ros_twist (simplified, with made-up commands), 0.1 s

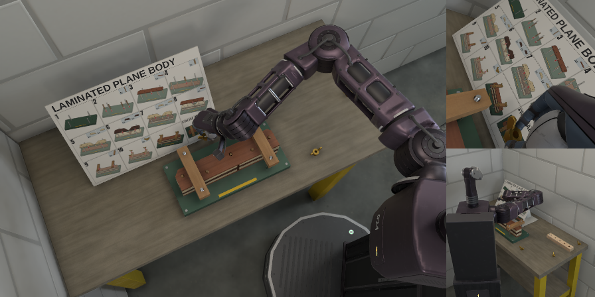R 545 -228 149, -1 0 -100, 90 -44 -1, 6, tips 13 26 104, 13 52 105, 5 38 53, -9 36 47, -19 35 43. Base. Camera 442 186 1177, 5 -35 -94, -99 -16 1

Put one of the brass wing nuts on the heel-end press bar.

twist: {linear: {x: 0.134, y: 0.123, z: -0.003}, angular: {x: 0.00, y: -0.03, z: 0.01}}
gripper: {position: 0.000}
thumb: {thumb_x: 0.000, thumb_y: 0.016, thumb_z: -0.005}
index: {index_x: 0.005, index_y: -0.014, index_z: -0.005}
middle: {middle_x: 0.000, middle_y: 0.000, middle_z: 0.000}
ring: {ring_x: 0.000, ring_y: 0.000, ring_z: 0.000}
little: {little_x: 0.000, little_y: 0.000, little_z: 0.000}
cmd_vel: {linear: {x: 0.000, y: 0.000}, angular: {z: 0.00}}
